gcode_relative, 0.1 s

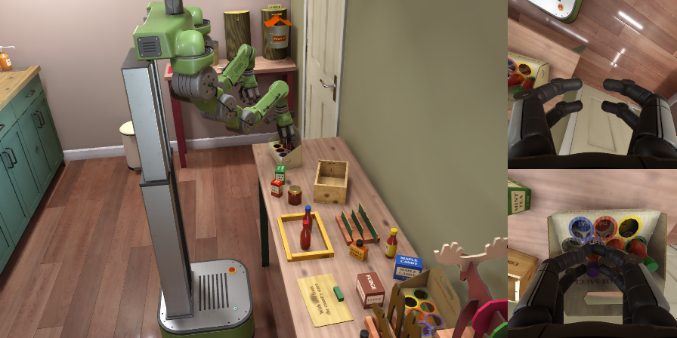R 459 239 940, 15 3 -99, -18 98 0, 0, tips 18 -6 145, 18 6 144, -18 17 146, -18 -16 146. L 312 496 1031, 0 0 -100, -43 90 0, 26, tips 19 21 131, 18 -21 130, -18 -22 130, -18 22 131. Base. Camera 141 -1536 1879, 7 85 -52, 99 -11 -4

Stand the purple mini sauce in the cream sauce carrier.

T1 G91 G1 X0.2 Y0.1 Z-1.0
T1 M100 (thumb) 0.0 -3.6 1.8
T1 M100 (index) 0.0 5.1 1.7
T1 M100 (middle) 0.0 5.9 2.4
T1 M100 (ring) 0.0 -5.9 2.4
T2 G91 G1 X0.0 Y0.0 Z0.0 A0.0 B0.0 C0.0 S26.6
